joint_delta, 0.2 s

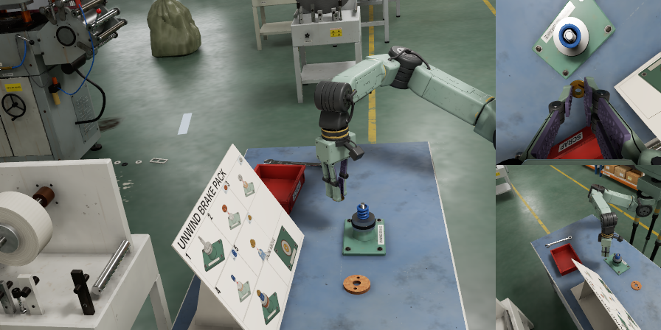R joints 34 111 -79 104 -68 95 -66, 662 178 112, 2 0 -100, 65 76 1, 16. Torso joints 577. Base. Camera 452 1423 830, 29 -85 -44, -96 -26 -13

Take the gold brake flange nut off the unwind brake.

R506499484487495490728493 T498 B500500500
